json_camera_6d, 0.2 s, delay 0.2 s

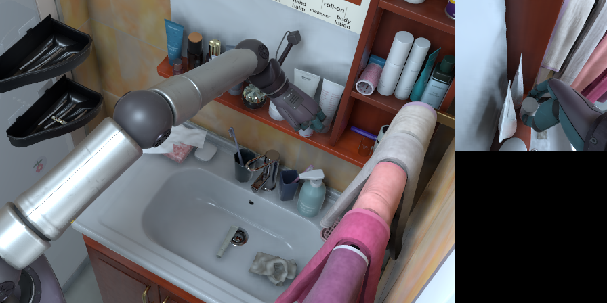R 190 -78 1408, 25 32 91, 71 58 -39, 28, tips 15 24 124, 24 66 126, 6 67 125, -10 43 56, -22 42 51. Camera 1542, 4 -60 -80
{"arm": {"position": [0.190, -0.078, 1.408], "rotation": [0.657, -0.749, 0.087, 0.713, 0.579, -0.395], "gripper": 0.028, "thumb": [0.015, 0.024, 0.124], "index": [0.024, 0.066, 0.126], "middle": [0.006, 0.067, 0.125], "ring": [-0.010, 0.043, 0.056], "little": [-0.022, 0.042, 0.051]}}

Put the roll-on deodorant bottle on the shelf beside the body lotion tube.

{"arm": {"position": [0.190, -0.078, 1.409], "rotation": [0.657, -0.749, 0.087, 0.713, 0.579, -0.395], "gripper": 0.041, "thumb": [0.014, 0.016, 0.124], "index": [0.024, 0.075, 0.126], "middle": [0.006, 0.075, 0.125], "ring": [-0.010, 0.043, 0.057], "little": [-0.022, 0.041, 0.053]}}
